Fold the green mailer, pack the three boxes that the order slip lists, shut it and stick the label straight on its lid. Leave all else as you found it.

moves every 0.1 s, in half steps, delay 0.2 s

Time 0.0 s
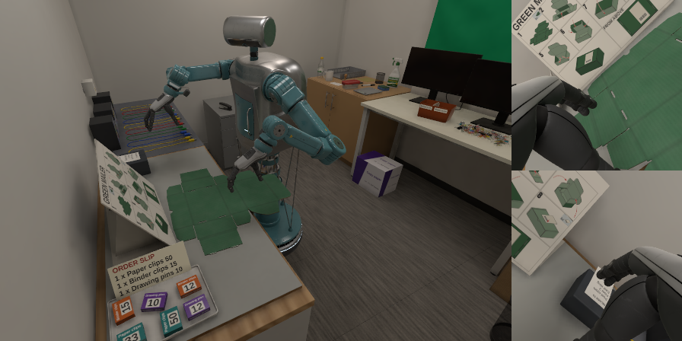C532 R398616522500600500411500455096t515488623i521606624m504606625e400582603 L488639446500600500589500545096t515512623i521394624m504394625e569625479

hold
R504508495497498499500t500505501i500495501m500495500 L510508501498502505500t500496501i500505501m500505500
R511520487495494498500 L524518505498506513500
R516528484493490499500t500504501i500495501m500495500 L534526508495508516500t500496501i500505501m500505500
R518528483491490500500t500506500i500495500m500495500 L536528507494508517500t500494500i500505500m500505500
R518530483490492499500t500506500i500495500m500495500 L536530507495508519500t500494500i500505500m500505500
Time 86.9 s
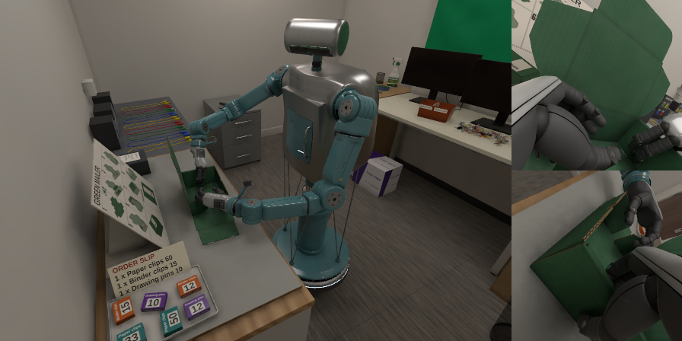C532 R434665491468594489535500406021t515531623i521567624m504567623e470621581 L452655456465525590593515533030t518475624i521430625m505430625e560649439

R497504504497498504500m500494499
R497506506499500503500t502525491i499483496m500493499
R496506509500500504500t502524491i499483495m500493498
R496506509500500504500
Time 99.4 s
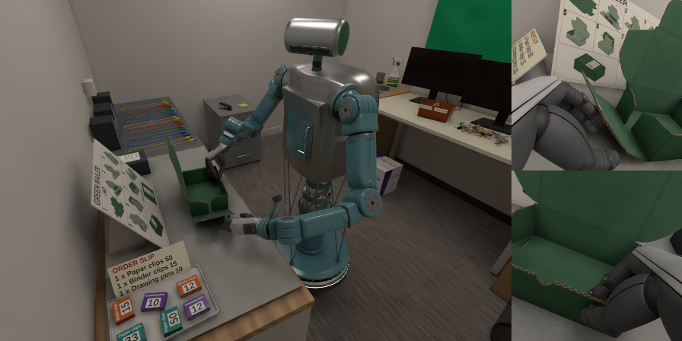C532 R456660489512592462403502475000t515539624i521550626m505552625e493644579 L479656421468544584594500535033t515478624i521430625m504429625e582641419

hold
L485486502491508508500i500499500
L473472506481518515500i500498500m500499500
L471468514476520518500
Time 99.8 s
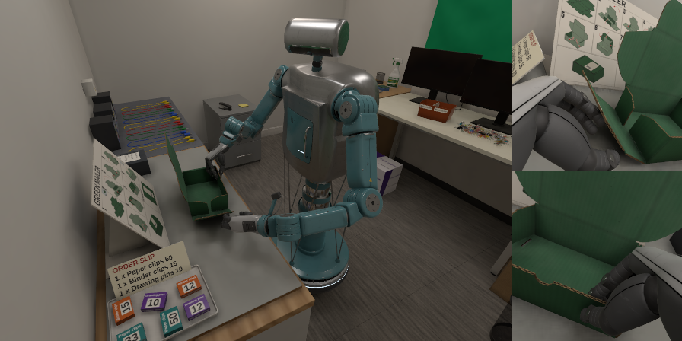C532 R456660489512592462403502475000t515539624i521550626m505552625e493644579 L478655421469546583594503533033t515478624i521430625m504429625e581641418

L477470520474518519500
L480472525474518519500i500498500
L479476528474518519500t500501500i500497500m500499500
L477480529476520518500i500496500
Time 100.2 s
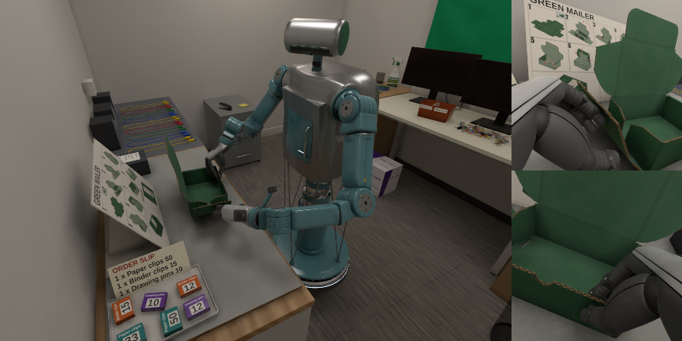C532 R456660489512592462403502475000t515539624i521550626m505552625e493644579 L473649425474557578596521517034t515478624i521429625m504429625e574639417

L475482530476522518500t500502500i500496500m500498500
L475484530476522518500t500502500i500496500
L476488532475520516500t500503500i500496501m500498500
L476490532476522514500t500502500
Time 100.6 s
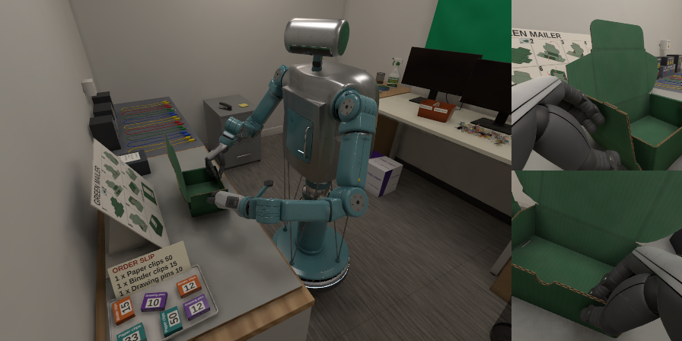C532 R456660489512592462403502476000t516539624i521550626m505552625e493644579 L469645431477567570594535497038t515479624i521426625m504427625e568638417

L476492532476524514500
L475496530476524514500
L475498530475524512500t500501500i501498500m500499500
L475500528476524511500
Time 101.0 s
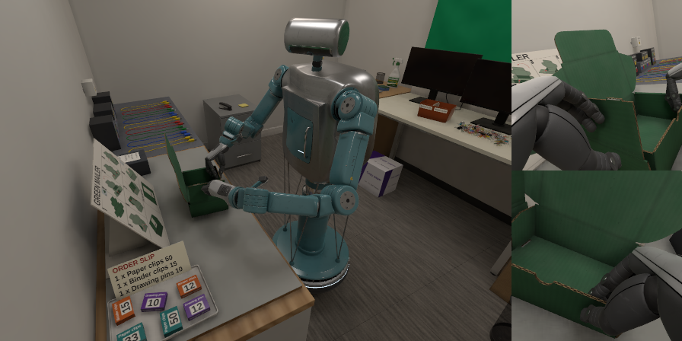C532 R456660489512592462403502476000t515539624i521550626m505552625e493644579 L464644437480577560587543475041t515481624i521424626m504426625e560636417

L475504528476524511500t500502500i501497500m500498500
L475506528477526508500i500497500
L475508528477526508500t500503500i500496500m500498500
L474510526477528508500i500495500
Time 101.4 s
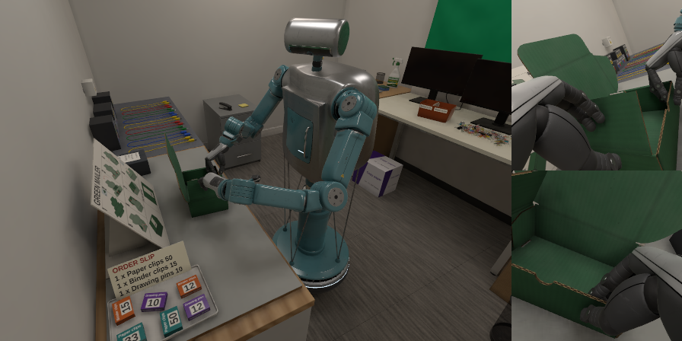C532 R456660489512592462403502476000t515539624i521550626m505552625e493644579 L459645443484585549577543452043t515482624i522424625m504424625e551632418

L475512521476528507500i500494500m500498500
L476512514478528506500
L480514509478528506500
L482516505477528504500
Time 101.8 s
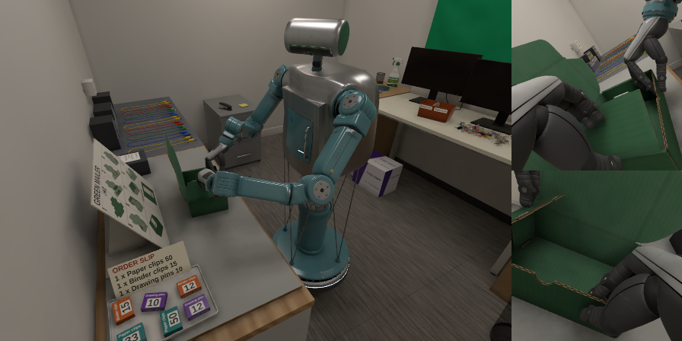C532 R456660489512592462403502476000t516539624i521550626m505552625e493644579 L454647446488592538562537431048t515484624i522421625m504422626e541626420

L484518504479530503500
L484518504480530502500i500502500
L486520503480528502500i500503500
L490524503477522504500
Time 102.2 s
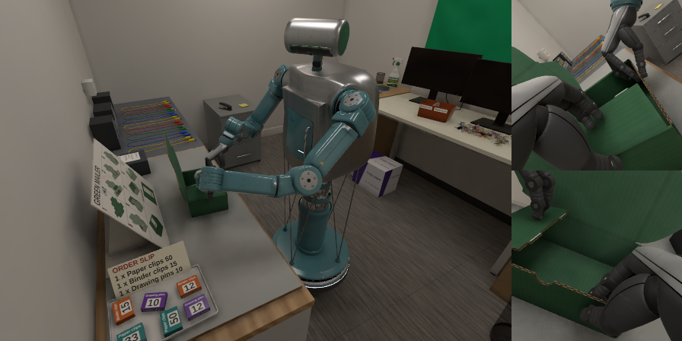C532 R456660489512592462403502476000t516539624i521550626m505552625e493644579 L451650447492596526543526414049t515484624i521419625m504422625e531619423

L495526503474514508500
L497518504483506507500
hold
hold
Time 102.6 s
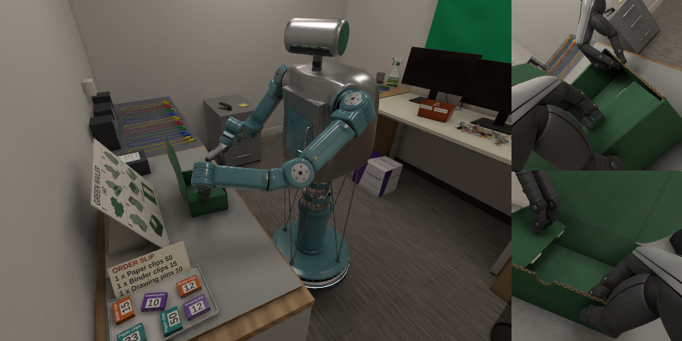C532 R456660489512592462403502475000t516539624i521550626m505552625e493644579 L450655447490599512532514406048t515485624i521421625m504422625e528617424

Lm500499500
L500504500497500499500
L502516499490500506500
L503528498480498514500
L506534494477498520500
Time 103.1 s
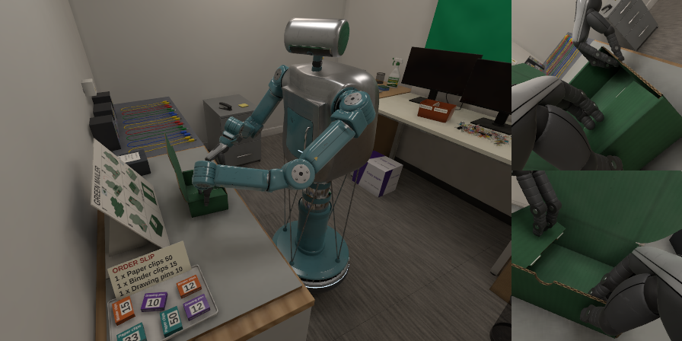C532 R456660489512592462403502475000t516539624i521550626m505552625e493644579 L450655447489599510532513406048t515485624i521421625m504421625e530618424

L507534492478498522500t500497500m500502500
L502528503483498514500t500495500m500505500
L495520519490500506500
L493514516495500503500t500496500m500505500
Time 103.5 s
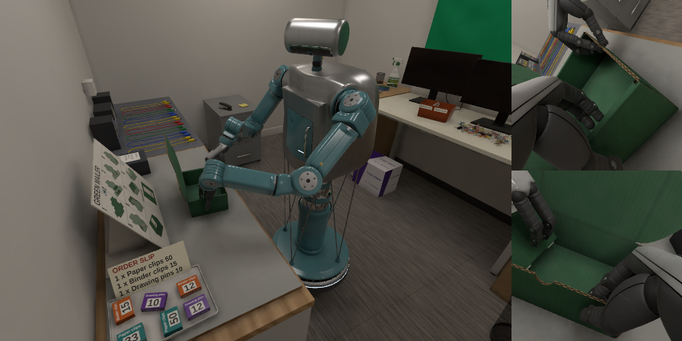C532 R456660489512592462403502475000t515539624i521550626m505552625e493644579 L451662446476597494532503405047t515483624i521421625m504422625e537625422

L497510504497500504500t500501500m500499500
L500510500498500505500t501487498i499507500m500502500
L501508497498500505500t502475494i499515498m500506498
L502506495497500504500t504467490i499519496m500510497
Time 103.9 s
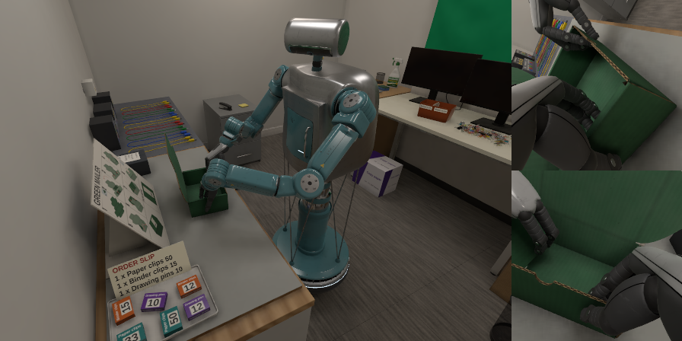C532 R456660489512592462403502476000t515539624i521550626m505552625e493644579 L450664448472596491532500405044t514482625i521422625m504425625e538626423

L498506497499500503500t504471491
L498504501500500504500t504473491i500514497m500508499
L501504502500500504500i500513497
L502504499500502504500t504475491i500514496m500507499
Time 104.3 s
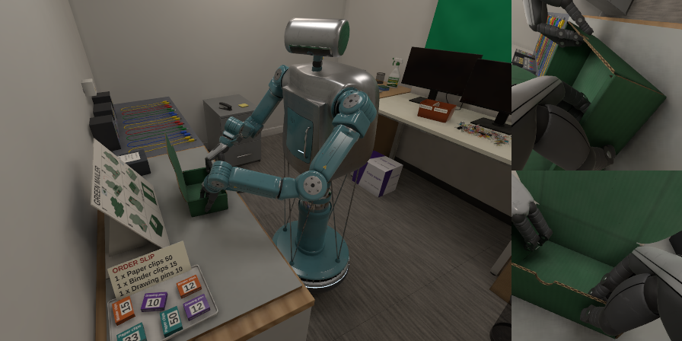C532 R456660489512592462403502476000t515539624i521550626m505552625e493644579 L450665446470595489533499406021t514470622i521434624m504434623e539627422

L503504496498502505500t504474490
L502506495t504475491
L503506494499500503500i499514496m500507498
L504506491497500504500
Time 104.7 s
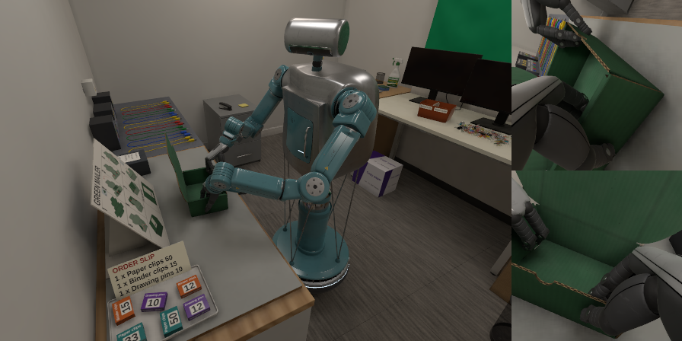C532 R456660489512592462403502476000t515539624i521550626m505552625e493644579 L451665445466593489532500405018t514468623i521434624m504435624e541628421

L505506488497500504500
L505508488497498504500t504479492i500515495m501508497
L505508488497498504500
L503508489t503483493m501509496
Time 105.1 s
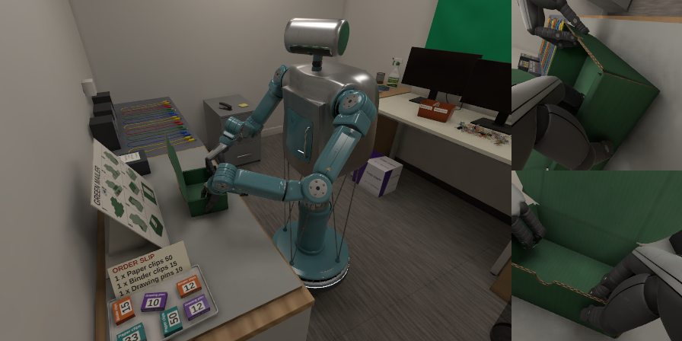C532 R456660489512592462403502476000t515539624i521550626m505552625e493644579 L451665444463592488532501405014t514464622i520434624m504435624e543629420

hold
Lt503482493i499517495m500512496
hold
hold
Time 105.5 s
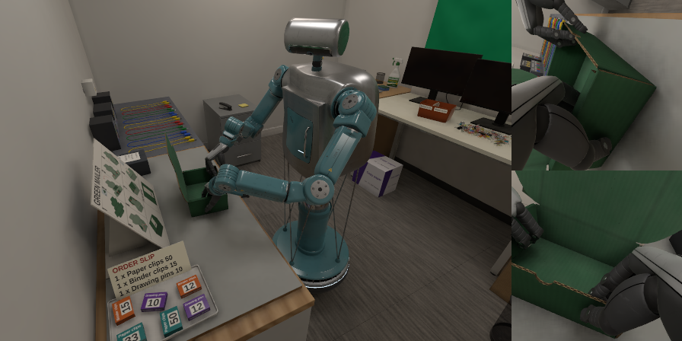C532 R456660489512592462403502476000t515539624i521550626m505552625e493644579 L451665443461591487532501405009t514461621i521437623m504437623e544629420

Lt504483493i500513496m501510497
Lt504482492i500514495m501511496
Lt504481492
Lt504480492i499514495m500512495
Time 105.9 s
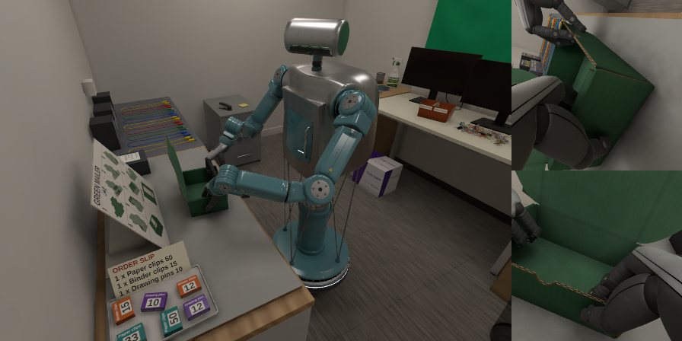C532 R456660489512592462403502476000t515539624i521550626m505552625e493644579 L451665443461591487532500405004t514459621i521441623m505440623e544629420

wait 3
L501510497492500511500t504483493i500512496m500511495
L500514500485500522500t504487495i501509497m500510496
L500518500483502528500t503490496i501507497m500508496
L498522501483502528500t503491497i500505498
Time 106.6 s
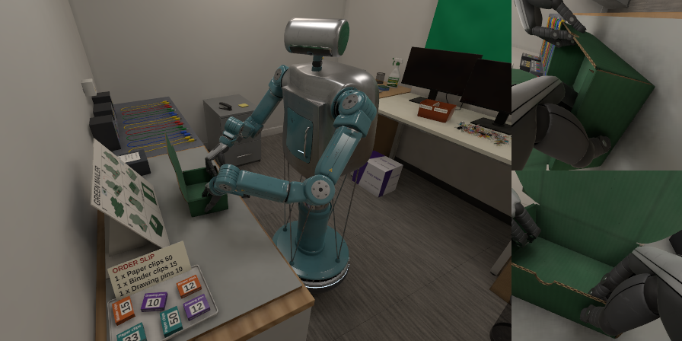C532 R456660489512592462403502476000t515539624i521550626m505552625e493644579 L451665443456588484532499405004t514460622i520441624m504441624e548631419

L498524501483502523500t503492498i500503499m501506497
L499524498484502520500t503493498i500502500
Rt502527487i498482492m500493497 L499522498485502518500i500501500m500504498
L502522499487500514500t502491497i500502500m500504499
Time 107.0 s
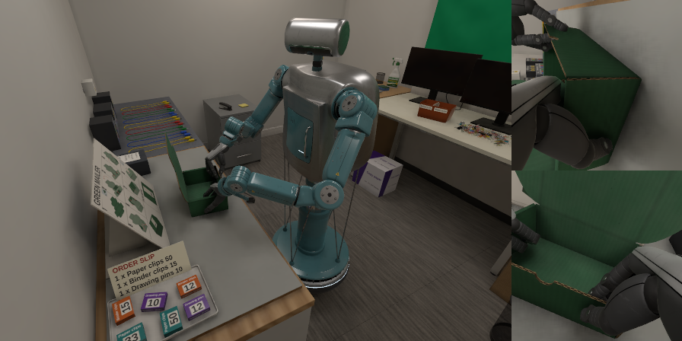C532 R456660489512592462403502476000t515539624i521550626m505552625e493644579 L451667443440576475531494405005t515462623i521442623m504443622e554635419

L502524499492500509500t501492497
Lt500490497i500504499m500501501
hold
hold
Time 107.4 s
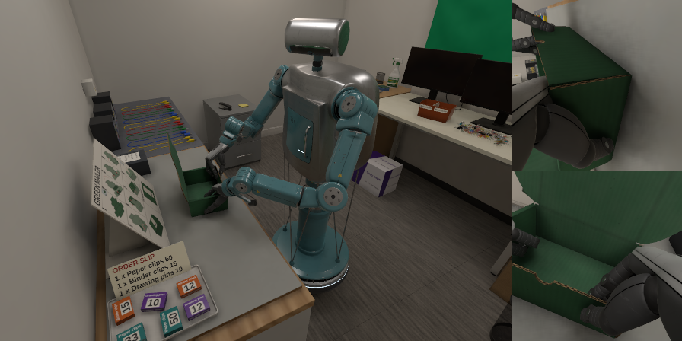C532 R456660489511592462403502476000t515539624i522550626m505553625e493644579 L451667443435570471532490406005t516463623i521441624m504443623e556636420

L501514497500502504500t501493498i499502499m500501500
Rt501521491i498487494m500495497 L501506497505502504500t500498499i500501500
R500512500t500507497i499496498m500498499 L501496497506502506500t500501500i500499500m500500499
R500508500t500499500i500501500m500501500 L501488497506502506500t500501500m500499500
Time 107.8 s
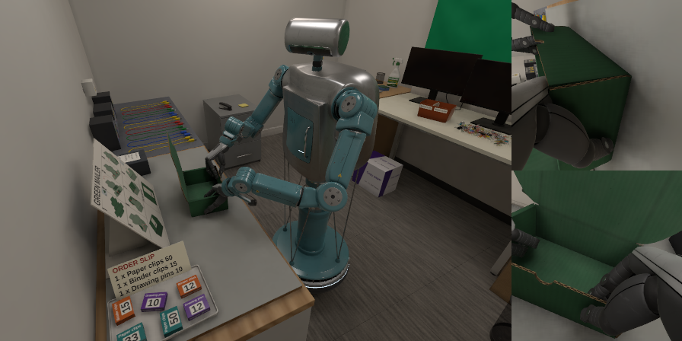C532 R456660489512592462403502476000t516539624i522550626m505553625e493644579 L451667443436571471532491406006t515462623i521441624m504442624e556636420

R500506500t500499500 L501488497505502504500t500501500i500498500m500498500
R500502500t500499500i500502501m500502500 L502488499504500503500t500502500i500497500m500497500
R500496500t500499500i500502500m500503500 L507478501506496499500t500507500i500494500m500494500
R500490500t500495500i500506500m500506500 L514466504512492493500t500511501i500490501m500490501
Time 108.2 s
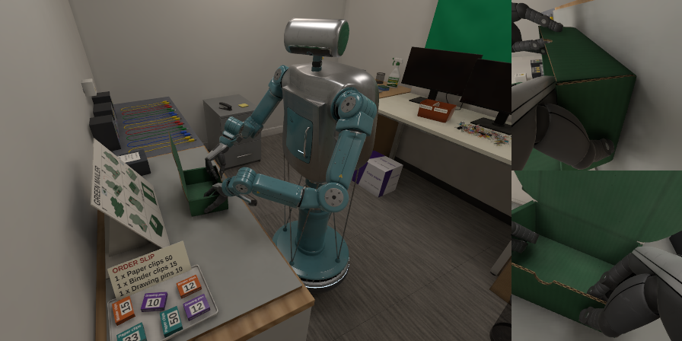C532 R456660489512592463403503476001t516537624i523552626m505554625e493644579 L451665443435571474531495405010t515464623i521439624m504440624e557636419

R500476500t500489500i499513499m500511500 L515454506517490490500t500510501i500493501
R500464500t500487500i499518500m500512500 L515448506520488491500t500507501i500496501m500495501
R500452500t499492500i499515499 L515446506520486491500t500504500i500498500
R495446496t499506500i500496499m499496500e471480482 L514450504521486488500t500495500i500502500m500502500
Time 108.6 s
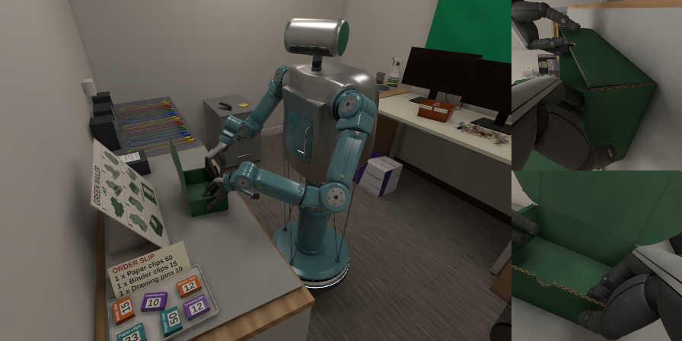C532 R457656489513592463403503476017t516530624i522560627m505563625e491643577 L454657444440577478537502407029t515475624i521430625m504431625e557634417

R475462480509496500500t500508500i500491499m499496500 L508460493525484488500t500493500i500504500m500504500
R457488460517492497500t500507500m500495500 L502472478528482489500t500494500m500504500
R456520451521490497500t500505500i500493499m500495500 L498484469531480490500t500495500i500504500m500504500
R466544455522490499500 L497488465531480490500t500496500i500504500m500504500
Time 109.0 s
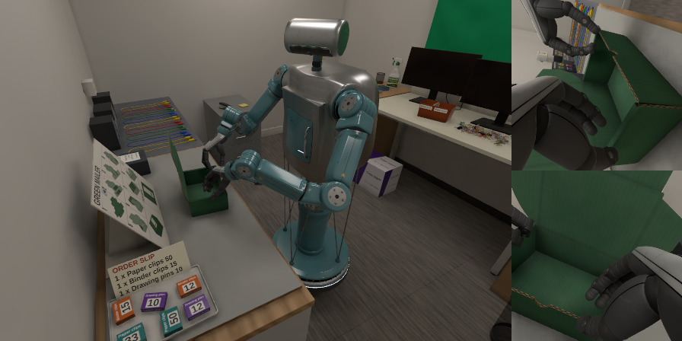C532 R453648487513593467404505474016t515531624i521561626m504564625e484637570 L456647444448584485548515414024t515471624i521432625m504433625e556633416

R471556457521490500500t500504500i500495500m500495500 L494494464531480490500t500496500i500505500m500504500
R473556456518490499500t500504500i500496500m500495500 L493496463531480490500t500496500i500505500m500504500
R472550467512494500500t500504500i500496500m500495500 L491498464531480490500t500496500i500505500m500504500
R472542483t500504500i500496500m500495500 L491500464531480490500t500496500i500505500m500504500
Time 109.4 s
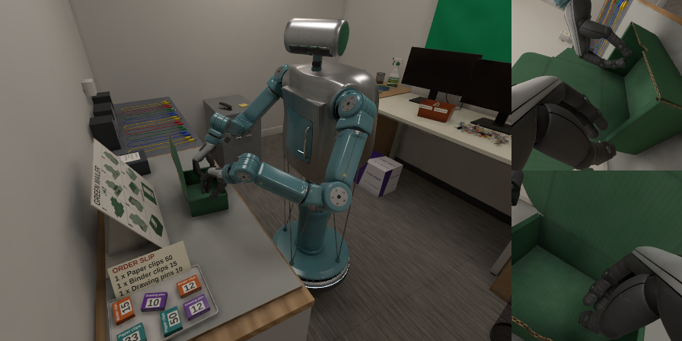C532 R446657478517597483406511468006t515536624i521555625m504558625e481632558 L456645437457590498562528427014t515467624i521438625m504437625e556632415

R475536493t500504500m500495500 L489502465531480490500t500495500i500505500m500504500
R483532494t500504500 L488504466529480491500t500495500i500505500m500504500
R491528496t500504499i499496499 L486504467529480491500t500495500i500505500m500505500
R495524498t501513495i499491496m500496498 L484504468531480490500i500505500m500505500
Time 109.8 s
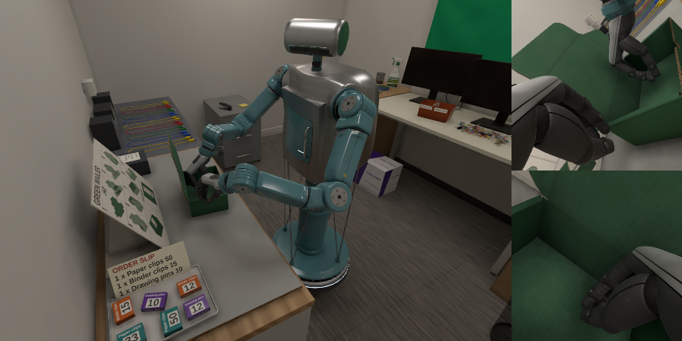C532 R440665474517598487407512467000t515540625i522551626m504552625e481631555 L454645430463592514574538445003t516461625i521444625m504442625e555632415

R498516501t502516494i499489495m500496498 L480506468531480490500m500505500
Rt501507498i499495498m500501501 L479508471531480490500t500495498i499504498m500501499
Rt501503499i499498499m500503501 L475508473531478490500t501485495i499510496m500503498
Rt502513495i499492497m500499500 L473508476528478489500t501483494i499511496m500503498
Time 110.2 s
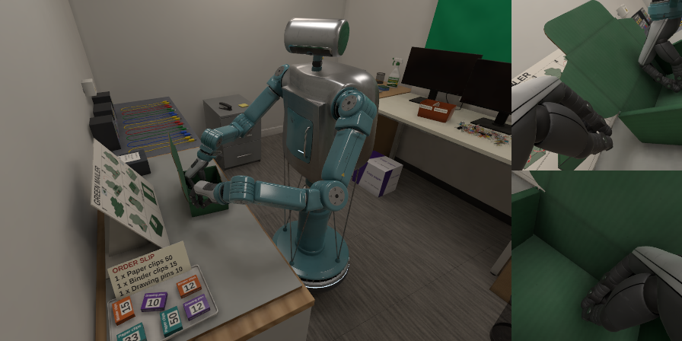C532 R439668473516598487406511467000t515542624i522549625m504547623e482631555 L450646424467590529584542466000t515459625i521448626m504448625e551631416

Rt503524489i498485493m500496498 L469508481528480489500t501493498i500505498m500501500
Rt504528486i498482491m501494497 L466506485531480490500t501497499i499504499m500499501
Rt504526487 L467506491531480490500t501498499i499503499
Ri496484492 L469504497529480491500
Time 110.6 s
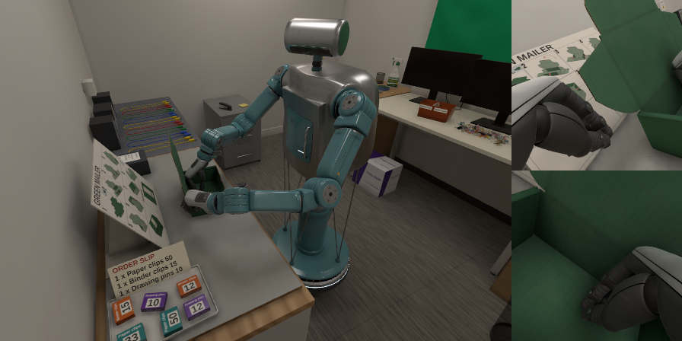C532 R439668473516598487406511467000t514544623i523548625m504547623e482632555 L445648420469584544591540488000t514456624i522448626m504448624e545629418

L467504503529480491500
L466504505531480490500
L468504509531480490500i500503499
L470502512531478490500
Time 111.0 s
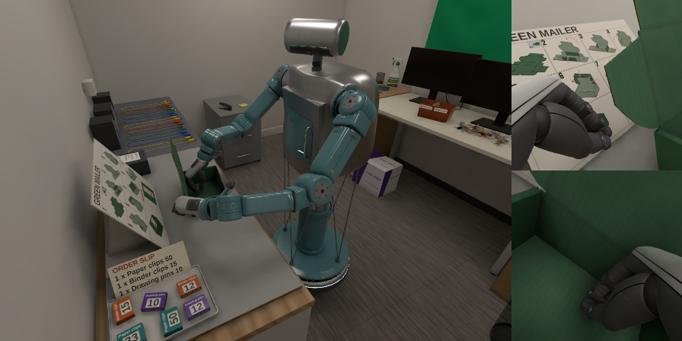C532 R439668473516598486406511466000t514544623i522549625m505547623e482632555 L438648420468575558594533510000t514457624i521448626m504448625e540627421

L472502516530478488500
Rt503521490i497486493m499496499 L472502516528480489500
Rt502513494i498491496m499499500 L473502517529480491500
Rt501505497i499497498m498502501 L474500519531480490500
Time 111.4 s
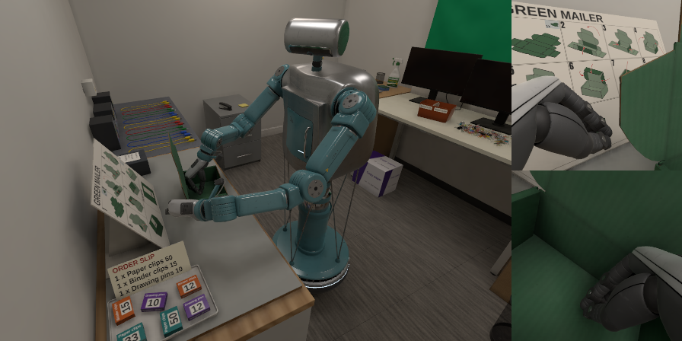C532 R439668473516598487406511467000t515544623i522549625m505547623e482632555 L431648423464563568593520531000t514457624i522448626m504448625e537627425

Rt500499499i500501500m499505502 L475502521531480490500
L479502519529480491500
Ri500501501m499504503 L504502516
Rm499504503 L529500511503494498500
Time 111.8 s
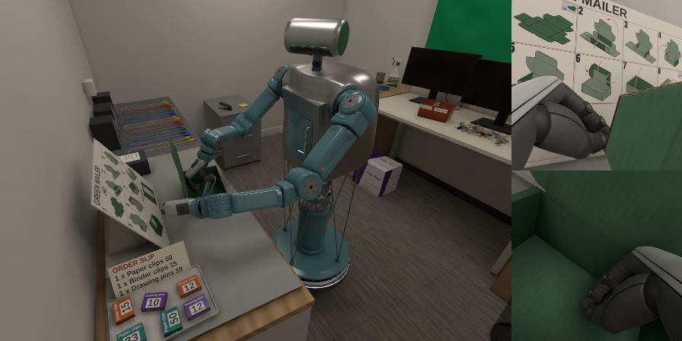C532 R439668473517598487406511467000t514542623i522549625m504547623e482632555 L426647428457550575588504547000t514457624i522448626m504448625e535628429

Rt500501500 L545496507497496499500
L547492506496496500500i500502499
L547490510492496502500
Rt500502499 L544492517489496501500
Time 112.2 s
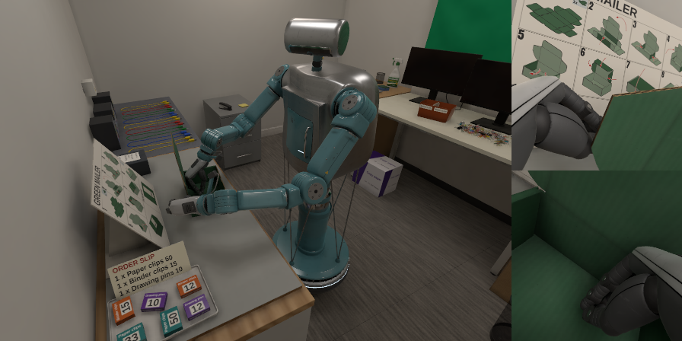C532 R439668473517598487406511466000t514541623i522549625m504548623e482632555 L432647430454548574585501552000t514457624i522448626m504448625e545636428

L541490523487498501500t500498499
L537488530483500498500
Rt500501499i501502500 L530486533476502498500
L521484541470506496500t501494498i499506498m501502499e514502492
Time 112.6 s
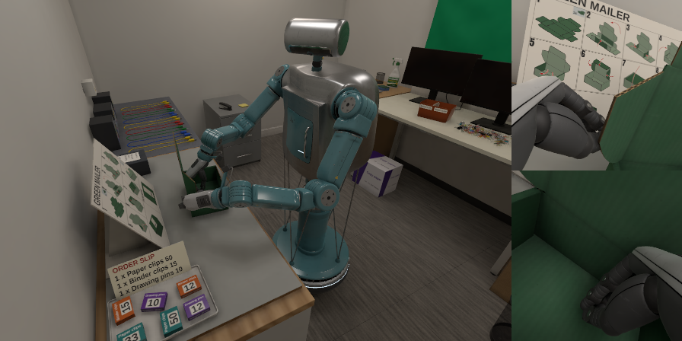C532 R439668473516598487406511466000t514541623i522549625m504548623e482632555 L441645433452554569584506554000t514456624i522447626m504448625e554641428

L511480544469508497500t503484493i499513495m501506497
L504480544470506501500t504478489i498518492m501508496
Ri500502501 L500486532482504501500t503478489
Rm500504503 L500494509t504478489i498518491m500508496
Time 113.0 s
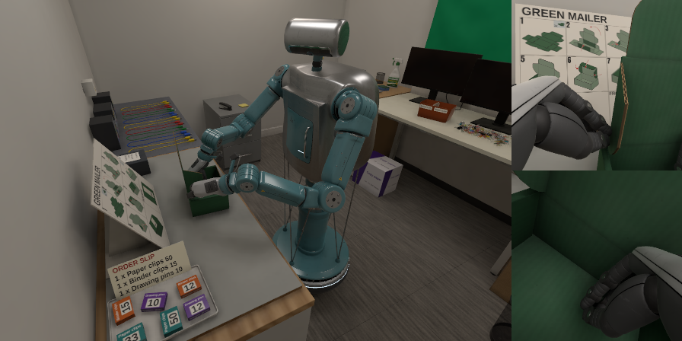C532 R439668473516598487406511467000t514540622i523549624m504547623e482632555 L446641440454569557586516549000t514453623i523448626m505448625e555642428

L513492474497502499500t506476488i503519491
L528484448t506475488i502520490
L537478436i499519491
L538478437t505481490i500516493m501507496
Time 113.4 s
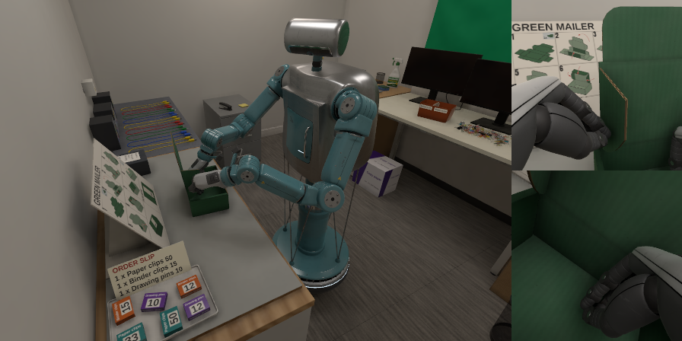C532 R439668473516598487406511467000t514540622i522549625m504547623e482632555 L448639439455572553586519547000t512452622i520449625m504448625e558640424

L523488459t504489495i500510496m500504498
Lt503497498i503506498m500501499
L499500498t503502500i505502500m500499500
Li501501500
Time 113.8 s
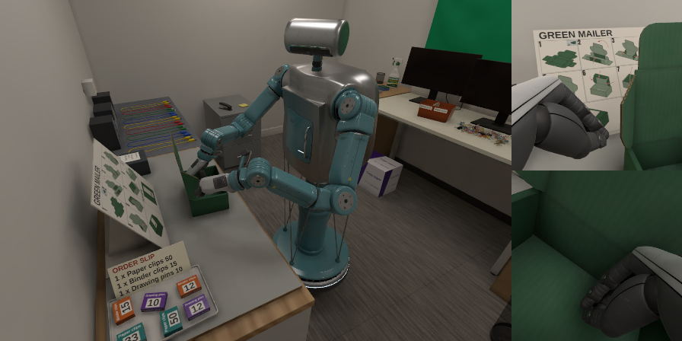C532 R439668473516598487406511467000t514540622i522549625m504547623e482632555 L454635429455572553586519547000t512453622i519448626m503447625e562638419

R504508503 L502502503499500498500t501502500
R510488506 L522512522491504489500
R518464508i500501500 L538522547483508478500
R521446509t500502500i500499500 L533526571478508473500m500501500
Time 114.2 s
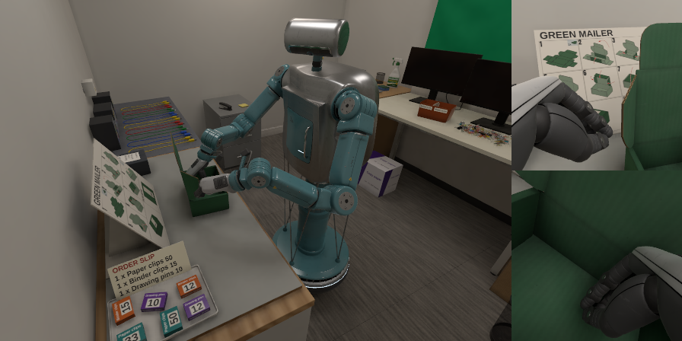C532 R440668473517598487406512467000t514540622i522550625m504548624e482632555 L455636430456573553587519546000t513455622i522448626m503446625e563638419

R518440511497500499500t501511496i499493497m500497498e487488510 L513528584478508473500
R501432534487504498500t502521491i498486494m501493496 L485532587478510473500t501499500
R481424561477508497500t503521490i497486493m501492496 L464536582479510471500
R471420571470508496500t502511496i497494497m501496498 L452540578477510472500
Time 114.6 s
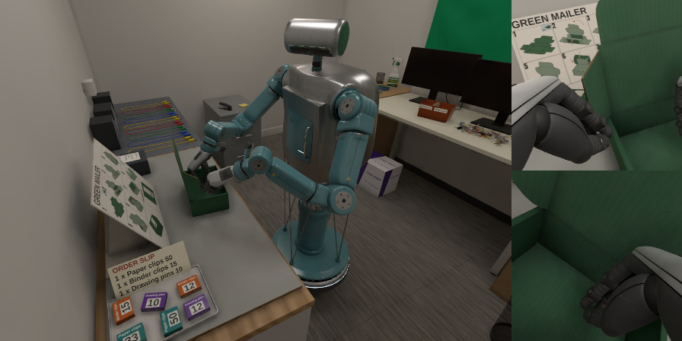C532 R443656476517597485406511467000t513544622i523549625m503550625e479631559 L461642445474587542592508539000t513456622i522448626m503447625e556638422

R465418568470508496500t500499500i498503501m500498499 L448548571478510473500
R458420565470508496500t500494502i500505503m500499500 L455562559478510473500
R453424563470508496500t500494502m500499500 L466570549479508475500m501501500
R444430564470508496500i501503502 L471560526487504485500
